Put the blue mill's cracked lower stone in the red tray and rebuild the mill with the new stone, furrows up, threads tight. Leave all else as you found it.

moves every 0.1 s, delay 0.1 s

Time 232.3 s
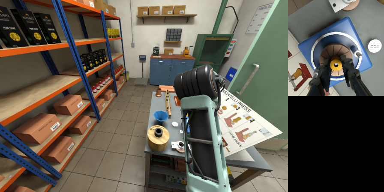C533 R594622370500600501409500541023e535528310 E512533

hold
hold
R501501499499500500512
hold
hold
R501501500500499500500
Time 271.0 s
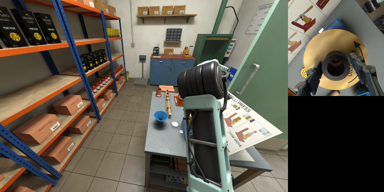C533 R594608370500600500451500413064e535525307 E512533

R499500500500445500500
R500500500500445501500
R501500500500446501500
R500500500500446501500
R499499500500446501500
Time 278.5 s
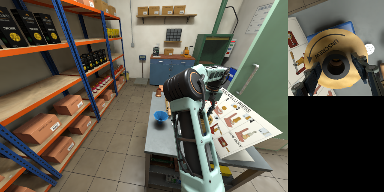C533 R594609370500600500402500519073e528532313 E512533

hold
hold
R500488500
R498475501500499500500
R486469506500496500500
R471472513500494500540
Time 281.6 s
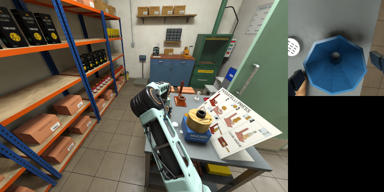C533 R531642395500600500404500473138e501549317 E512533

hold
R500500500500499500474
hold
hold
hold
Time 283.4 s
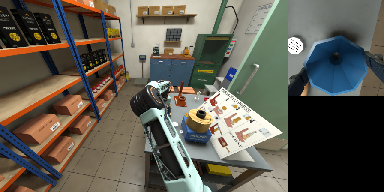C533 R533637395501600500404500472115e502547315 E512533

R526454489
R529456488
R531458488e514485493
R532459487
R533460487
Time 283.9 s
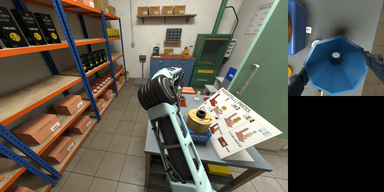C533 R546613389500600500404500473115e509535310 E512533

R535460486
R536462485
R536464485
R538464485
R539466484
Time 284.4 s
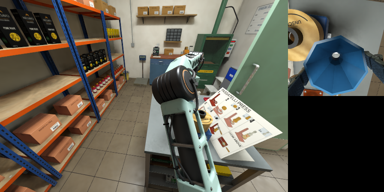C533 R565592382500600500404500473115e520528307 E512533

R541470483
R542475482500501500500
R541489483
R537503485
R523514491e505503504
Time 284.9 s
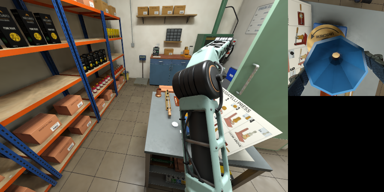C533 R588578373499600500403499474115e533525306 E512533

R508517496
R500511500
R500503500
hold
hold
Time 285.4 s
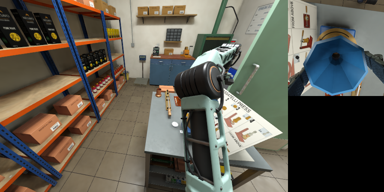C533 R594584370500600500403500474115e534526307 E512533

R500504500
R500508500
R500510500
R499509500
R500512500
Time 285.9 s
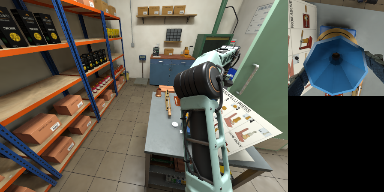C533 R594586370500600500403500474115e534526307 E512533

R500516500
R501519501
R501520502499500500504
hold
hold
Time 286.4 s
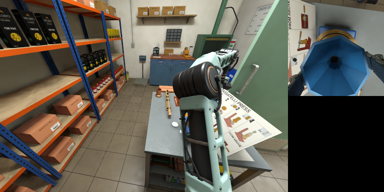C532 R594590370499600500403499474115e533526308 E512533

R502507502500500499507
hold
hold
hold
hold
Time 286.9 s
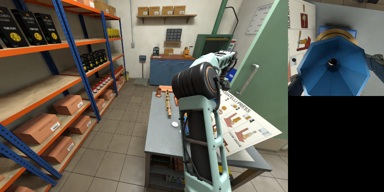C532 R594591370500600500404500474112e533526308 E512533

R502503501
R502501501500500500523
R502500501
hold
hold
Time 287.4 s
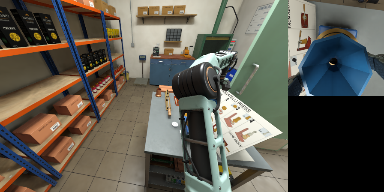C533 R594591370500600500403500474127e533526307 E512533

hold
hold
hold
hold
hold
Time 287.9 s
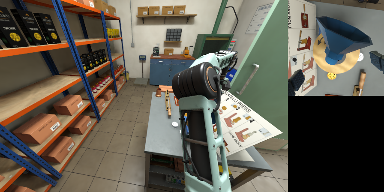C533 R594591370500600500403500474138e533526308 E512533

hold
R500489500
R501477497
R503474480
R504477463
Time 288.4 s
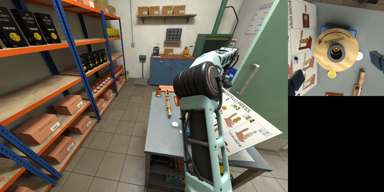C533 R594586370500600500404500474138e534525307 E512533

R505482452
R506488449e492478465
R506492447
R505494447
R506496448
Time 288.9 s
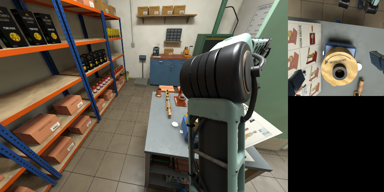C533 R597578345500600501403501474138e530513288 E512533

R505499453
R504503466
R502505479
R501504491
hold
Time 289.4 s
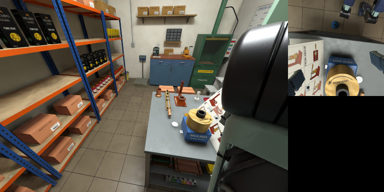C533 R600578324500600501403500474138e532505268 E512533

hold
hold
hold
E498502
E481517
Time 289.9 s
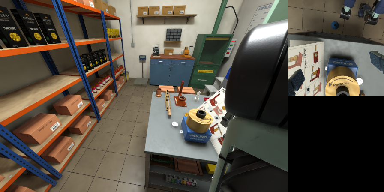C533 R600578323500600500403500474138e532505268 E512533

E452542
E420571
E399589
E399590
E418573
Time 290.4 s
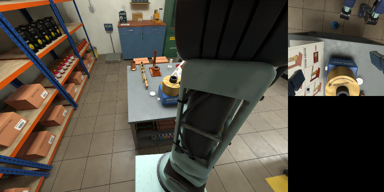C550 R563572355500600500417500444138e517499280 E493550

E450545
hold
hold
hold
hold
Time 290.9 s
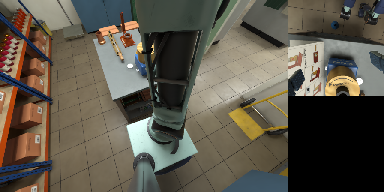C561 R533568370500600500432500426138e505495286 E480562

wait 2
B498500500
B490500500
B477500500
B462500500
B451500500
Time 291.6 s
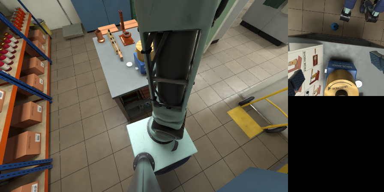C561 R533569370500600500432500426138e505495288 E480562

B444500500
B441500500
B442499500
B448499500
B458500500
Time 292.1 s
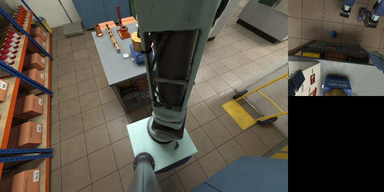C561 R533568370500600500432500426138e504495290 E480562

B470500500
B485500500
hold
hold
hold
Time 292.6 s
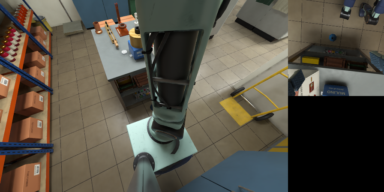C561 R533568370500600500432500426138e506495286 E480562

hold
hold
R500502500500499500460
R500510501500494500460
R500520502500487500460
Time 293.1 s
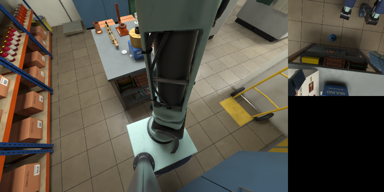C561 R533569370500600500434500425132e505495286 E480562

R501534504500477500460
R501546505500470500460
R501551505500467500466
R500552505500466500500
R500552505500466500500
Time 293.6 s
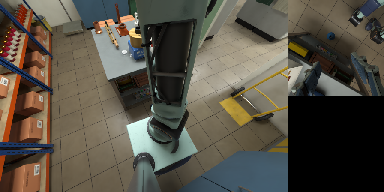C561 R533591372500600500477500403065e505496292 E480562

R501552506500466500500
R501551505501466501500
R501552505501465501500
R500551505501465500500
R500552505500465500500
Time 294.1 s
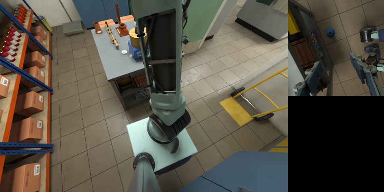C561 R533620376500600500541500409066e502502307 E480562

R500551505500466500500
R501552505501466501500e505519533
R500551505501466501500e508521533
R500551505501466500500
R500547505501468500500
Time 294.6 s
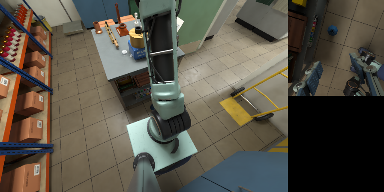C561 R533648378500600499587500451066e504512326 E480562

R500540504501472501500
R500529503500480501500
R500518503500487500500
R500508501501494500500
hold
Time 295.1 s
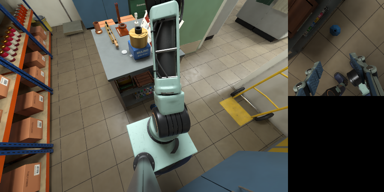C561 R533665380500600499599500489066e511522338 E480562

R500500500
R499500500500500500500
R500500500
hold
R500501500
R500504500e499504500
R500508500e499509500
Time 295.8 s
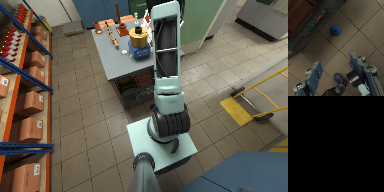C561 R533666380500600500599500489066e512522338 E480562

R500512500e499513499
R500516500e500516499
R500519500e500519500
R500523500e500522502
R500525500e501523503
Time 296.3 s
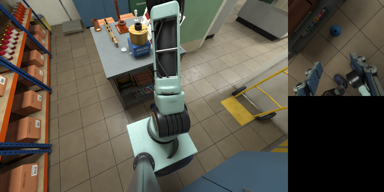C561 R533666380500600500599500489066e511522338 E480562

R500524500e501522502
R500521500e501521500
R500519500e500520499
R500520500e500520500
R500519500e500519500
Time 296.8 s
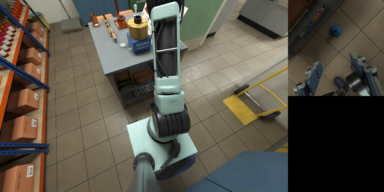C561 R533667380500600500599500489066e512523339 E480562

R500520500e500520500
R500520500e500520499
R500521500e500521500
R500520500e500520500
R500519500e500520500
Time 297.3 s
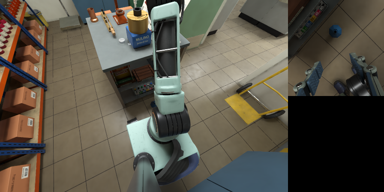C561 R533667380500600500599500489066e512523339 E480562

R500520500e500520500
R500521500e500520500
R500520500e500520500
R500518500e500519499
R500520500e500520499
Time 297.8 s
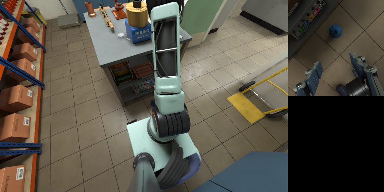C561 R533667380500600500599500489066e512523339 E480562

R500521500e500521500
R500522500e500521501
R500519500e500519500
R500519500e500519499
R500520500e500520499
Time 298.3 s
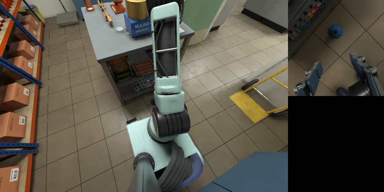C561 R533667380500600500599500489066e512523339 E480562

R500522500e500522500
R500522500e500522500
R500521500e500521500
R500520500e500520500
R500518500e500519499
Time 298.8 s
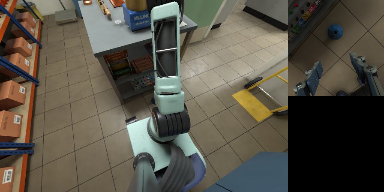C561 R533667380500600500599500489066e512523339 E480562

R500515500e499517497
R500512500e498514497
R500507500e499508498
R500503500
hold
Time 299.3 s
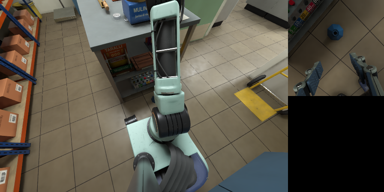C561 R533665380500600500599500489066e511522338 E480562

hold
hold
hold
R500509501500498500500
R500520503500496500500
R501533505500493500500
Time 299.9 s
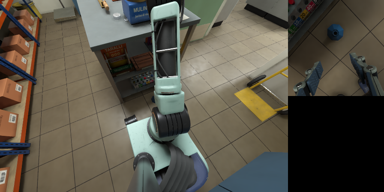C561 R533668381500600500600500491066e512523339 E480562

R502542506500491500500
R501547506500491500500
R501548507501490500500
R501549507501490500500
R502549507501490500500
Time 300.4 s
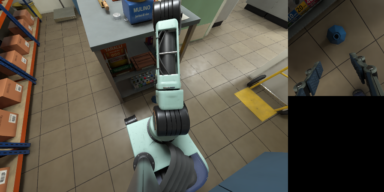C561 R534692384500600500600500508066e517540351 E480562

R501549507501490500500
R501548508500490501500
R502548508500491500500
R501548507501493500500
R501548507501494500500
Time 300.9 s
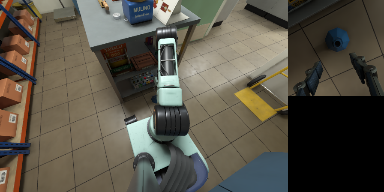C561 R535718388500600499597500526066e523564360 E480562

R502548508501494500500
R502543507501495500500
R502536506501496500500
R501526505501497500500
R500517503501498500500
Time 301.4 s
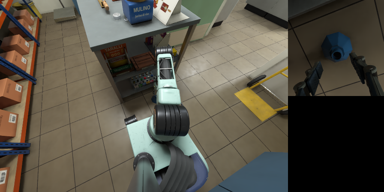C561 R536741392500600499594500535066e525588362 E480562

R500508502
hold
hold
hold
hold
R502510497
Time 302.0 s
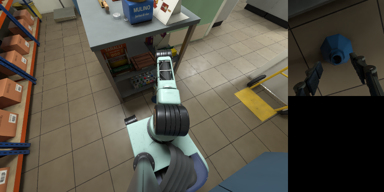C561 R536744393500600500593500536066e525593362 E480562

R503520495
R502525495
R500523499
R500519500
R500513500
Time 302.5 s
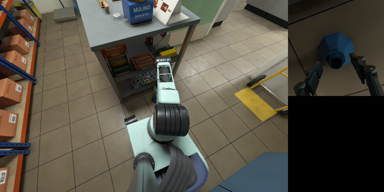C561 R536755391500600500593500536066e526603360 E480562

R500507500e497508498
Re497504500
hold
R501499500500499500461
hold
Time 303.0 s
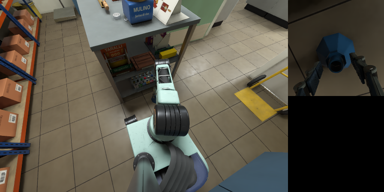C561 R536757391500600500593500536065e525607359 E480562

R500500500500500500500
hold
hold
hold
hold
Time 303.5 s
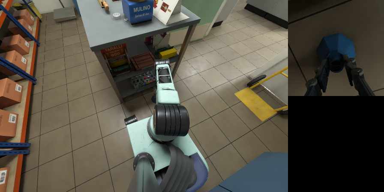C561 R536757391500600500593500536032e525607359 E480562

R500500499500500500492
hold
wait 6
R500500501
hold
hold
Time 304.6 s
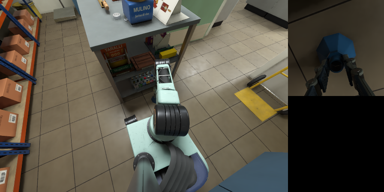C561 R536757391500600500593500536032e525606359 E480562

hold
R500491500
R500480500
R500471501
R499466499
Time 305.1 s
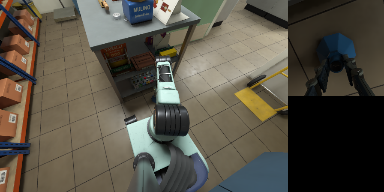C561 R536752391500600500593500536032e526602360 E480562

R497459498
R497454496
R496450494
R495448493
R495447494
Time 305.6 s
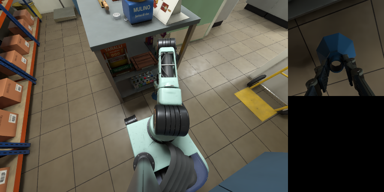C561 R535727389500600501593499536032e526578362 E480562

R496446493
R496446493
R496447493e487452484
R495446493
R495446493
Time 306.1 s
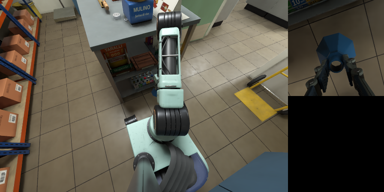C561 R532698385500600501593500536032e522549356 E480562

R496447493
R496448493
R495447494
R495447494
R495447493
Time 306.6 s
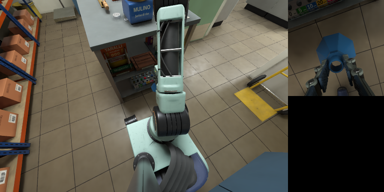C561 R530669381500600500593500536032e516525341 E480562

R496448493
R496446494
R496447494
R496452494
R496457495
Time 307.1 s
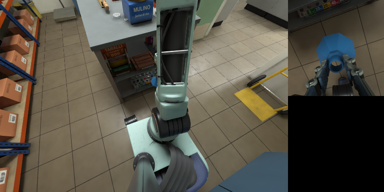C561 R527640377500600500593500536032e513507321 E480562

R497469497
R499480498
R499491499
R499497500500499500500
hold
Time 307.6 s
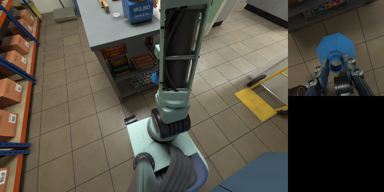C561 R526628375500600500593500536032e513501310 E480562

hold
hold
R500497500e496497501
R500493500e496493501
R501488500e498488501
R500483500e500483500
